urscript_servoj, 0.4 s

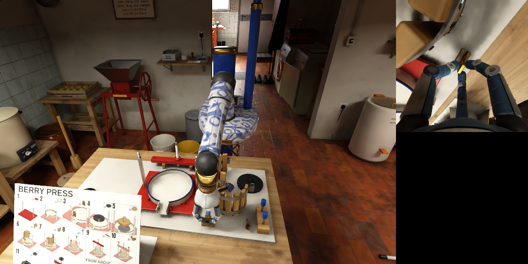R joints -5 62 -11 64 12 54 -7, 659 -12 856, 1 0 -100, 100 0 1, 15, tips 0 -14 147, 14 8 147, -14 8 147. Torso joints 581. Base. Camera 1187 55 1545, -84 -14 -52, -15 99 -3
servoj([-0.0860, 1.0882, -0.2004, 1.1206, 0.2160, 0.9441, -0.1300])
rq_move(229)
set_thumb([0.000, -0.014, 0.147])
set_index([0.014, 0.008, 0.147])
set_middle([-0.014, 0.008, 0.147])
set_torso([0.581])
set_base([0.000, 0.000, 0.0000])

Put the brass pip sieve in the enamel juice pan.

rq_move(255)
set_thumb([0.000, 0.001, 0.140])
set_index([-0.002, -0.002, 0.137])
set_middle([0.002, -0.001, 0.137])
set_base([0.000, 0.000, 0.0001])
